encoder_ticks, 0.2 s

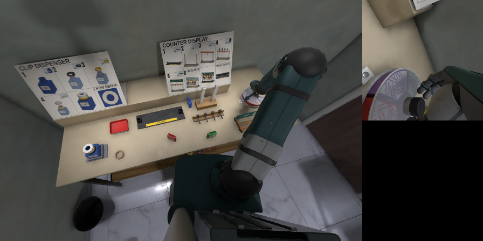R joints 27 50 100 -16 -44, 628 -298 74, 7 -50 -86, 99 13 0, 48, tips 15 16 124, 24 78 126, 6 78 125. Torso joints 672. Base. Head 2 62. Camera 4 176 804, 47 2 -88, 4 -100 0
2350,2612,3184,1867,1542,48,15,16,124,24,78,126,6,78,125,672,0,0,2048,2075,2753

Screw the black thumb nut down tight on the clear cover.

2350,2611,3184,1867,1543,37,15,21,124,24,72,126,6,73,125,672,0,0,2048,2075,2752
